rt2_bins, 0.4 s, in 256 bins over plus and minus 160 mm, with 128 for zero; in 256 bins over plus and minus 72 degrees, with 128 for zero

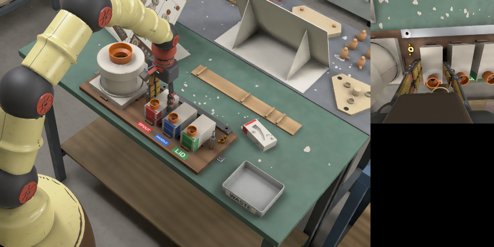R 629 171 62, 0 0 -100, 15 -99 0, 55. Camera -153 -745 1316, 46 47 -75, 76 -65 6

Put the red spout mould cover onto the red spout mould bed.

0 128 128 124 128 128 128 120
